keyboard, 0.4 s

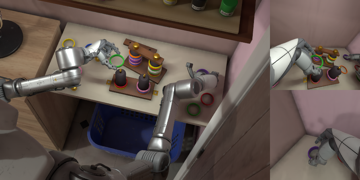R 336 1249 722, -1 72 70, 100 3 -1, 45, tips 12 9 134, 16 93 136, 7 47 80, -11 43 71. L -53 1110 702, 69 72 -10, -11 -3 -99, 37, tips 12 -12 134, 16 -84 136, 7 -47 76, -11 -44 68. Base. Camera 1287, 2 89 45, 100 -2 0

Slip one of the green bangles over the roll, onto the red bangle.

R> f1 L> d12 f5 s19 e4 x4
